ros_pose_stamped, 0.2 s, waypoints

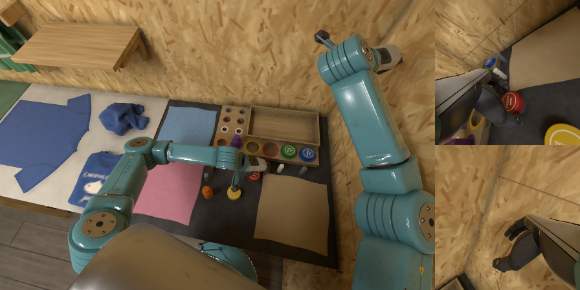R 715 -92 403, 49 -1 -87, 59 -73 34, 58, tips 15 10 124, 21 83 126, 4 83 126. L 471 58 32, 0 0 -100, -73 68 0, 66, tips 15 -6 124, 21 -88 125, 4 -88 125. Base. Camera 189 11 781, 38 28 -88, 50 -86 -6
right_pose: {position: {x: 0.7148, y: -0.0916, z: 0.4026}, orientation: {x: 0.901, y: 0.354, z: 0.232, w: 0.098}}
right_gripper: {position: 0.0576}
right_thumb: {thumb_x: 0.0150, thumb_y: 0.0103, thumb_z: 0.1244}
right_index: {index_x: 0.0210, index_y: 0.0828, index_z: 0.1256}
right_middle: {middle_x: 0.0045, middle_y: 0.0830, middle_z: 0.1256}
left_pose: {position: {x: 0.4706, y: 0.0581, z: 0.0319}, orientation: {x: 0.397, y: -0.918, z: 0.000, w: 0.002}}
left_gripper: {position: 0.0663}
left_thumb: {thumb_x: 0.0147, thumb_y: -0.0063, thumb_z: 0.1244}
left_index: {index_x: 0.0215, index_y: -0.0876, index_z: 0.1251}
left_middle: {middle_x: 0.0038, middle_y: -0.0875, middle_z: 0.1249}
base: {forward: 0.0000, left: 0.0000, turn_left: 0.000}

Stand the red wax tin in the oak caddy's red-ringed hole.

right_pose: {position: {x: 0.7147, y: -0.0916, z: 0.4026}, orientation: {x: 0.901, y: 0.354, z: 0.232, w: 0.098}}
right_gripper: {position: 0.0580}
right_thumb: {thumb_x: 0.0151, thumb_y: 0.0104, thumb_z: 0.1244}
right_index: {index_x: 0.0210, index_y: 0.0830, index_z: 0.1256}
left_pose: {position: {x: 0.4705, y: 0.0581, z: 0.0321}, orientation: {x: 0.397, y: -0.918, z: 0.000, w: 0.001}}
left_gripper: {position: 0.0596}
left_thumb: {thumb_x: 0.0147, thumb_y: -0.0113, thumb_z: 0.1244}
left_index: {index_x: 0.0215, index_y: -0.0816, index_z: 0.1251}
left_middle: {middle_x: 0.0038, middle_y: -0.0825, middle_z: 0.1249}
base: {forward: -0.0002, left: 0.0002, turn_left: 0.000}
